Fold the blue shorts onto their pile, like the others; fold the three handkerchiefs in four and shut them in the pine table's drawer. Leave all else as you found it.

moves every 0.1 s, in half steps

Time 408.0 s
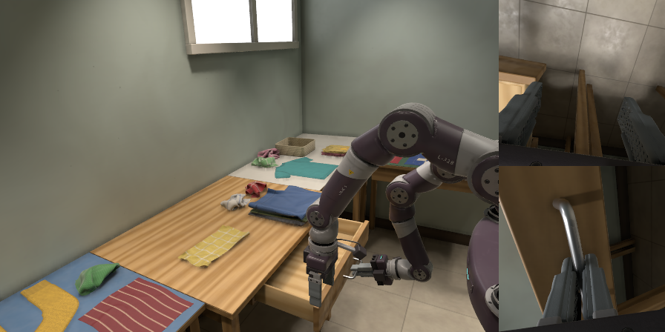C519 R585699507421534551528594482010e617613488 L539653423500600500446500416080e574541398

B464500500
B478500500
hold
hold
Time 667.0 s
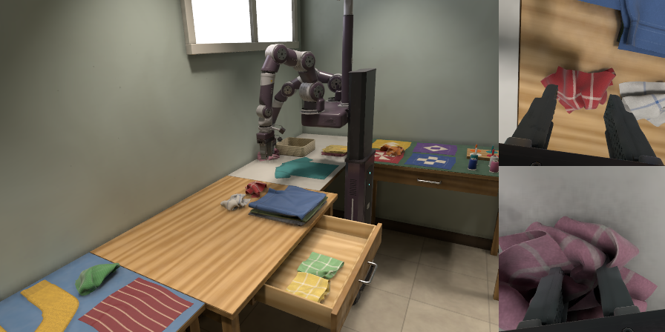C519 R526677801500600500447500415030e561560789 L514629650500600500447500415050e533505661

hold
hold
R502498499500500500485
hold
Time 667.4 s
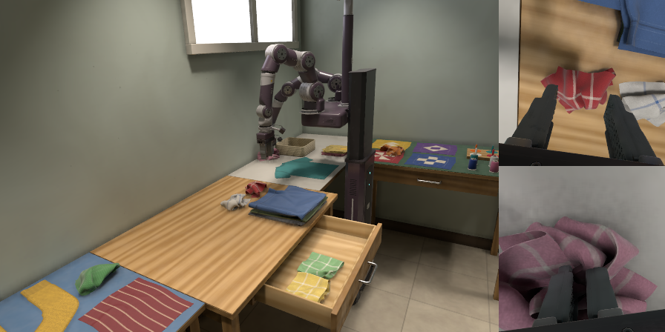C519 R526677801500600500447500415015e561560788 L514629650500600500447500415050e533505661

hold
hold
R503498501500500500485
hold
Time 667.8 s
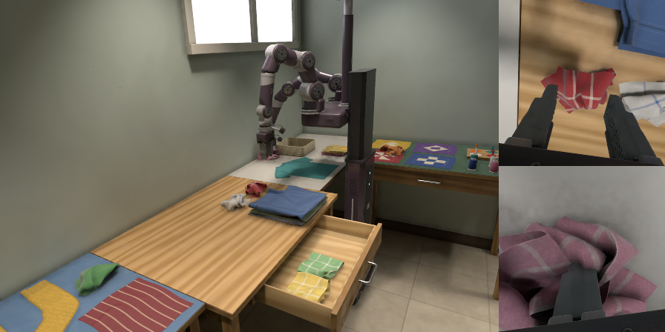C519 R526677801500600500447500415000e561560788 L514629650500600500447500415050e533505661

hold
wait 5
R503490501 L504498504
R503478501500500500510 L507496510
R504464500500500500507 L508494516
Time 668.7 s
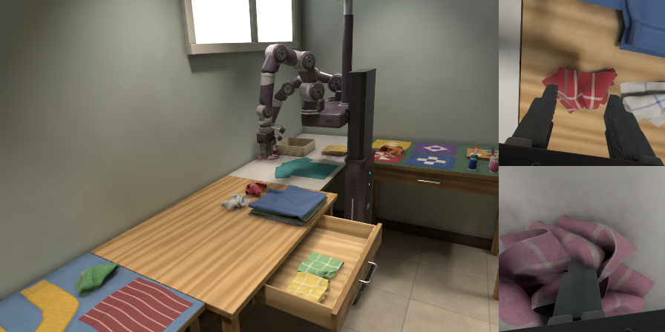C519 R526675801500600500447500415009e561558788 L515629651500600500447500415050e533505662

R506454499 L510492524
R507450501500500500503 L511492530
R510450502500500500506 L510492533
R510450502 L510490538
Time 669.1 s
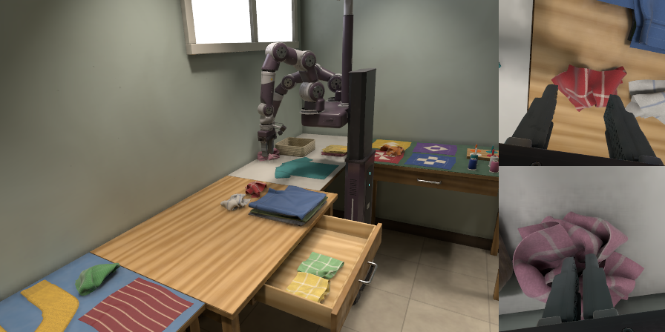C519 R527665801499600500447500415010e562547788 L516628657500600500447500415050e533503666

R509448500500500500504 L511488539
R511448499 L511488544
R513448500499500498504 L513488547502500499497
R519448502 L511486553
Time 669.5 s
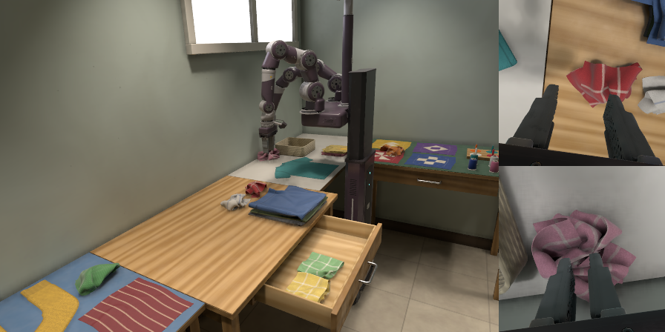C519 R529653801499600500447500415018e564536788 L518625667500600500447500415047e534500672

R523446502499502498504 L509484558
R528446502 L508482565
R530446501500500500504 L508482570
R534446501 L508482574
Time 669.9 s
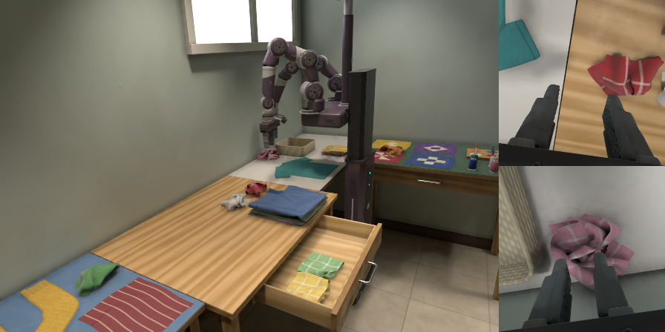C519 R534642801499600500446500416026e569525787 L519622680500600500447500415047e536497682

R538444501499500498504 L508480579502500499497
R541444502 L506478584503500501497
R546444502499500498504 L505476591
R548444503 L505476596
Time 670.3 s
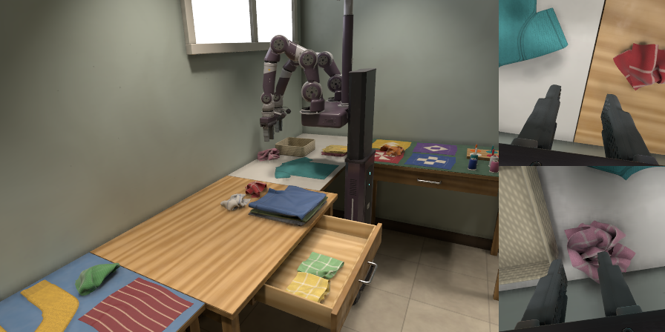C519 R542630801499600500446500416034e577513787 L520618698500600499447499415044e540494695

R550444502500500500504 L507476599
R552442501 L507474604
R555442502499500498503 L504472607
R552448501 L505474600504502498500
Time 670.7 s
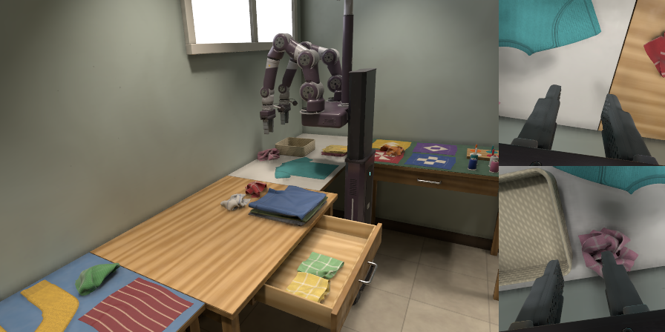C519 R553617802499600500446499416041e588501785 L521612720499600499447499415044e546491706

R546454502 L504478588
R534464501 L503482568504500498500
R525474501 L502488548
R515486499 L502492526
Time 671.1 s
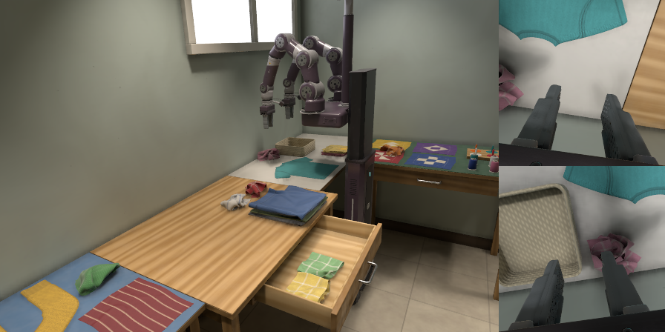C519 R561609802499600500446499416041e596494783 L521609735500600499447500415044e548491713

hold
hold
hold
hold
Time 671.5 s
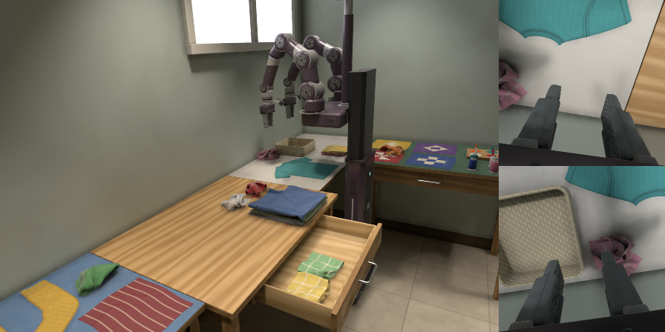C519 R561609802500600500446500416041e596494783 L521609736500600500447500415044e548491713

hold
R501498497 L501500497
hold
hold
hold
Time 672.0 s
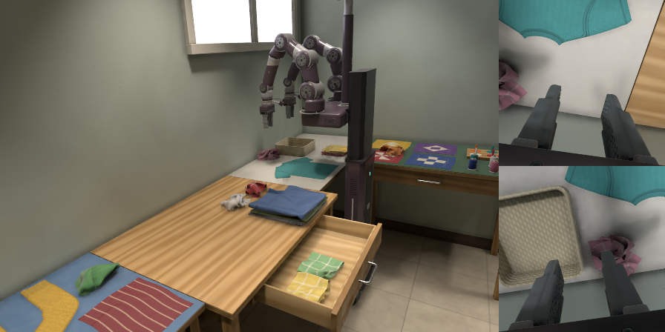C519 R561609802500600500446500416041e596494783 L521609736500600500447500415044e548491713

L496504478500500500497
L488512454500500500495
L479520432
L474526417
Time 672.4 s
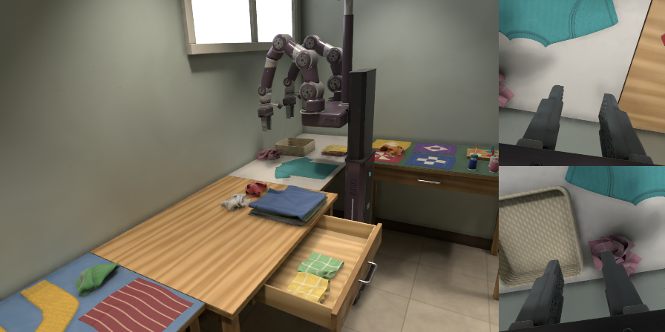C519 R561609802500600500446500416041e596494783 L518612725501600501446501416039e545492709

L473530411
L473530411498500501496
L477530413
L477530418
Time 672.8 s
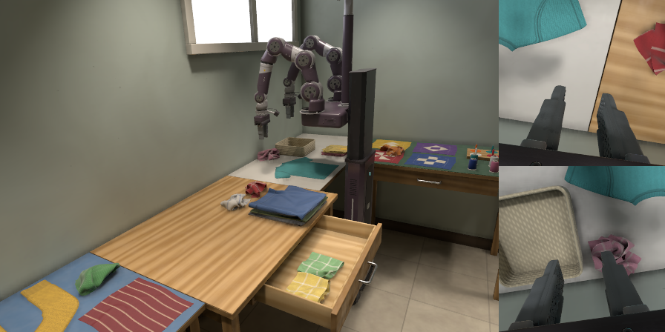C519 R561609802500600500446500416041e596494783 L513618709502600501446502416035e536496700

L479530421
L480530425497500504496
L483532430
L483532435498500501496
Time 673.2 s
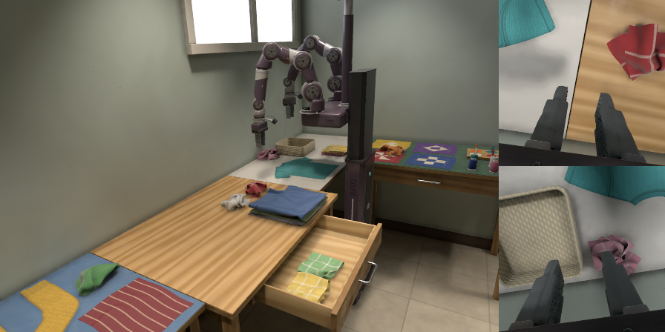C519 R561609802500600500446500416041e596494783 L508626691501600501446501416027e529502691

L485530438498500501500
L487530442496500502495
L488532445
L489532447498500501496
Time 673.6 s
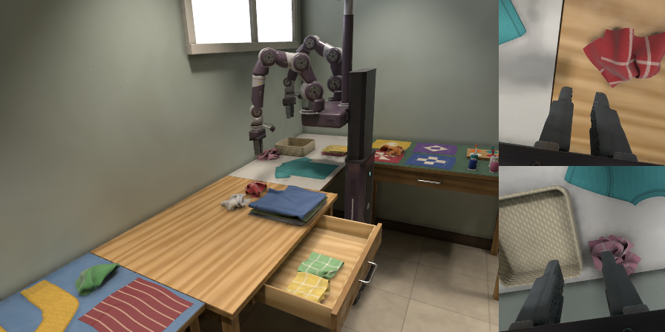C519 R561609802500600500446500416041e596494783 L504634679501600501446501416018e523508682

L490532449
L489532452498500501496
L490534453
L491534455499500503496
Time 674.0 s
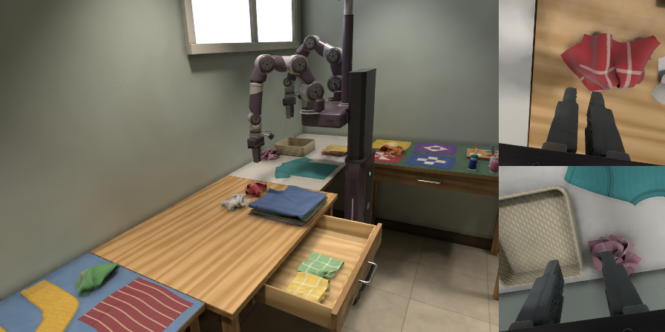C519 R561609802500600500446500416041e596494783 L502640670501600501446501416014e519516674

L492532457
L493532459
L494534465
L496534469498500501490
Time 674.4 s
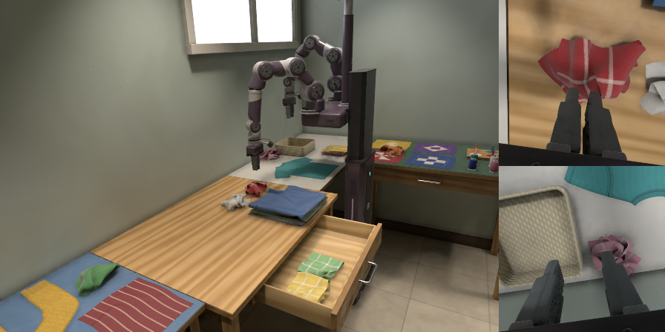C519 R561609802500600500446500416041e596494783 L500649661500600501446501416000e516523667

L497530472
L498526479
L500518487
L502510490
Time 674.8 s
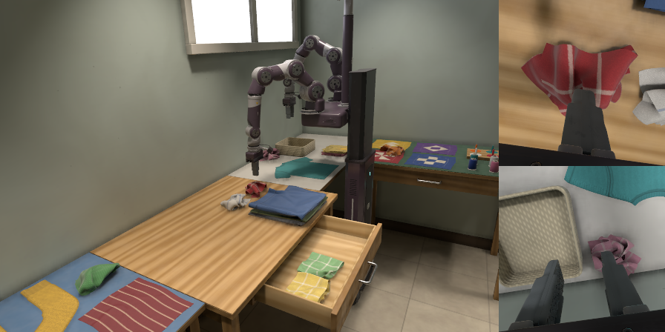C519 R561609802500600500446500416041e596494783 L499655657500600500446501416000e515529663

L503504496
L502500499
hold
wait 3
L504496503
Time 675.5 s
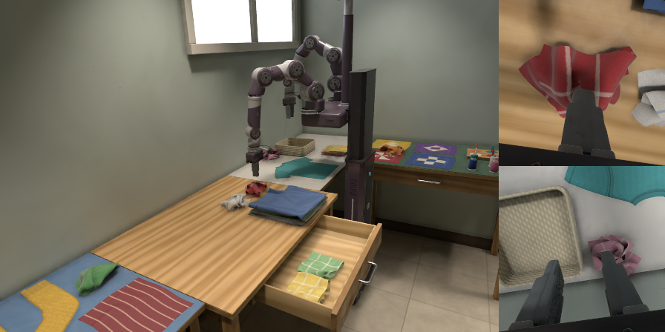C519 R561609802500600500446500416041e596494783 L499655656500600500446500416000e515530663

hold
hold
hold
L502504499
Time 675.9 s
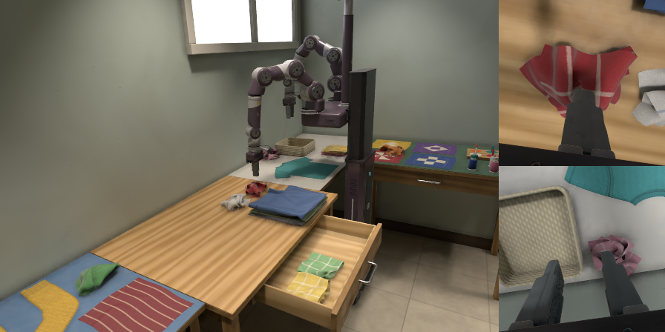C519 R561609802500600500446500416041e596494783 L499655656500600500446500416000e515530663

L503512496
L502520495
L501526493
L500528491
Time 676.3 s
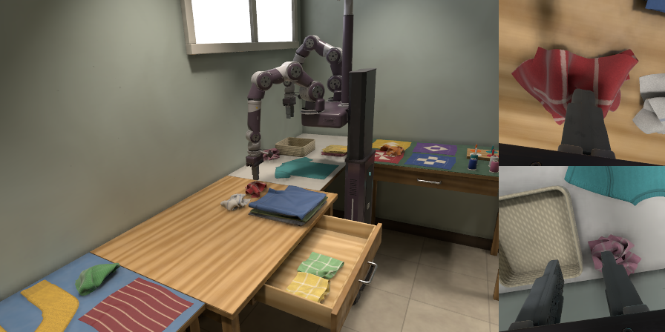C519 R561609802500600500446500416041e596494783 L499660655500600500446500416000e514535661

L501528493
L501528493
L503528492
L503528492
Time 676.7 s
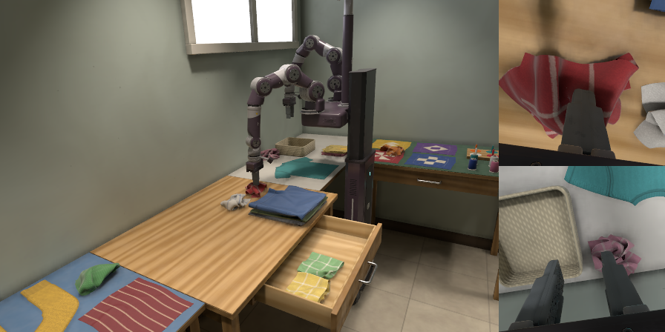C519 R561609802500600500446500416041e596494783 L499667653500600500446500416000e512541660

L501528493
L501526493
L502522495
L503514496
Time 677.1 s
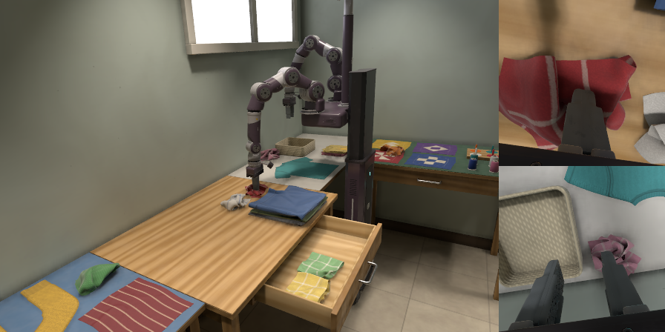C519 R561609802500600500446500416041e596494783 L498674652500600500446500416000e512547658

L504508498
L502504499
hold
hold
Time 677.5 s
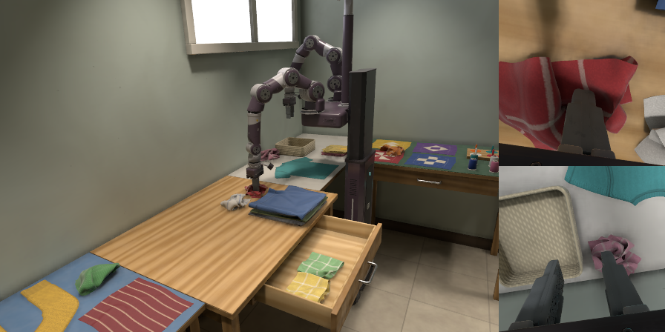C519 R561609802500600500446500416041e596494783 L498675651500600500446500416000e512549658

hold
hold
R510500511500508500500 L504492500
R520502521500516500500 L504488500
R530506532500524500500 L503482501
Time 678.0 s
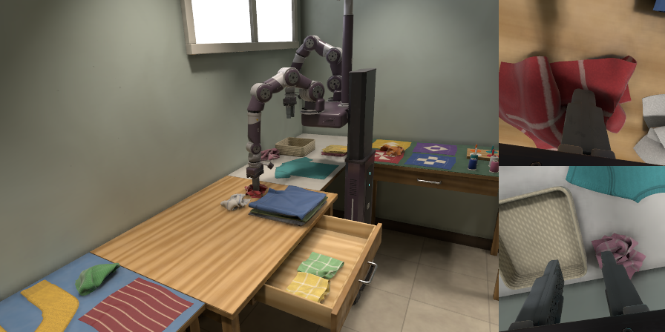C519 R563609804500600500441500419041e597494784 L498673651500600500446500416000e512548658

R537508542500532500500 L503480501
R540508545500536500500 L504478500
R541508542500536500500 L504478500
R542508539502536499500 L503478501
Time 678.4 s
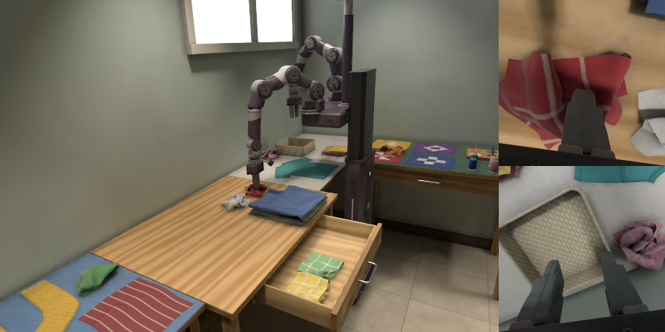C519 R570611812500600499425499434041e600495789 L499670651500600500446500416000e513544658

R544508538502536499500 L503478501
R547508535502534499500 L503478501
R548510534502534499500 L504478500
R548510534500536500500 L503478501
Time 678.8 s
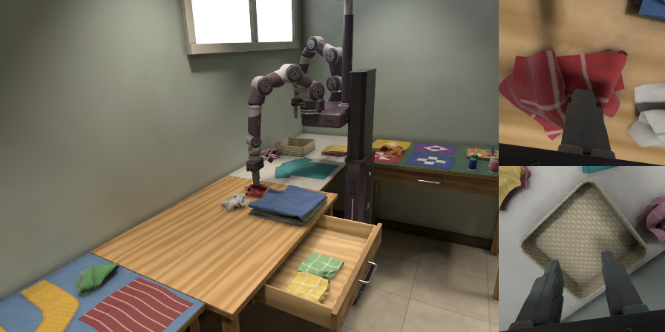C519 R580613821500600500409500459041e604496794 L499665651500600500446500416000e513539658

R547508532500536500500 L503478501
R547508532502536499500 L503478501
R548510530502536499500 L503480501
R547510528502536499500 L504480503
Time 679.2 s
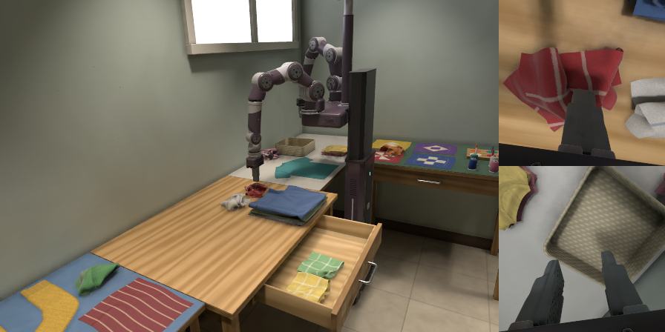C519 R590615827499600500401499485041e609497799 L499660652500600500446500416000e514535659

R549510527499536498500 L504480503
R554510527499536498500 L504478504
R555510526502536499500 L507478510
R561512523502536499500 L507478514
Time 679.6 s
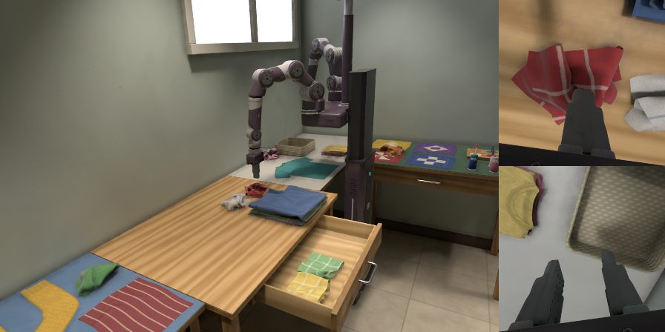C519 R600617832499600499400499509041e614498804 L500657653500600500446500416000e515531660

R565512523500536500500 L509478518
R567510522500536500500 L511476521
R568510520501536497500 L513478525
R571512516501536497500 L513478525
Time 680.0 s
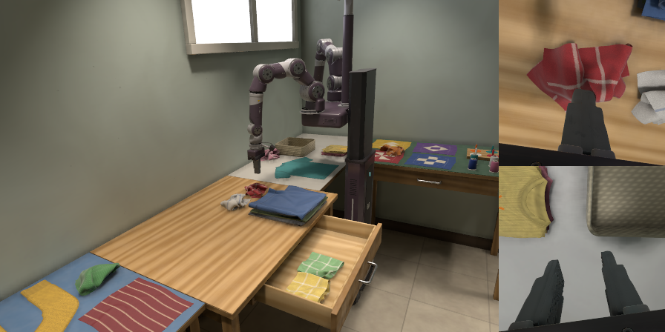C519 R615620838499600499408499539041e622500808 L502651658500600500446500416000e516526664

R572512513501534497500 L513478525
R572512509501534497500 L514480529
R570512505500536500500 L516482528
R568512502500536500500 L516482528
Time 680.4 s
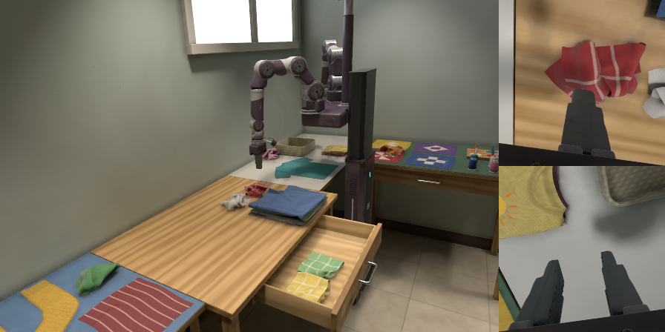C519 R630623840499600500421499562041e631502811 L504647664500600500446500416000e518521668

R566510498501536497500 L516484528
R562510494501536497500 L516486528
R557512489499536498500 L515488526
R555512484499536498500 L514492524
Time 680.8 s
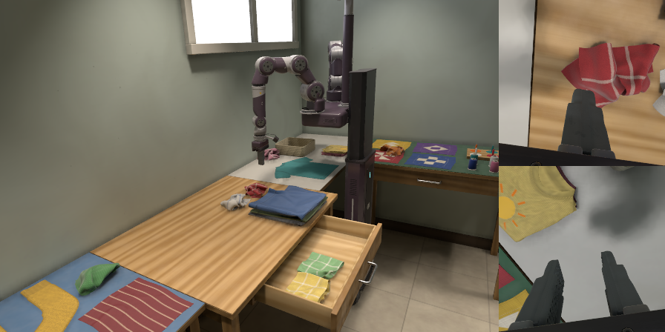C519 R644626839499600500441500581041e639504812 L508644670500600500446500416000e519518673

R551510481499536498500 L516494523
R550510479499536498500 L516494523
R549510478501536497500 L515494521
R549512478502536499500e517502498 L516494523e514496520
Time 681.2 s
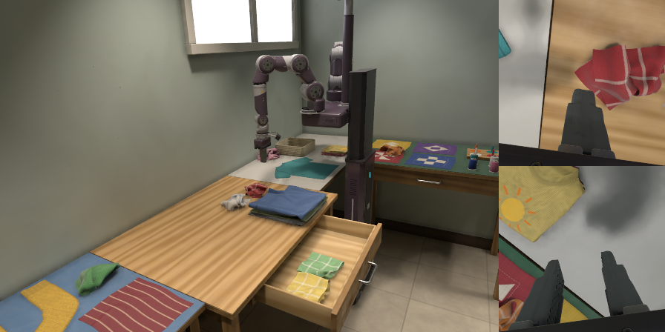C519 R655628834500600500465500594041e647506811 L511643675500600500446500416000e520516677

R550512475500536500500e520504499 L516494523e520496521
R552510474500536500500 L514494524
R550510475500536500500 L517494525
R549512473499534498500 L514496524
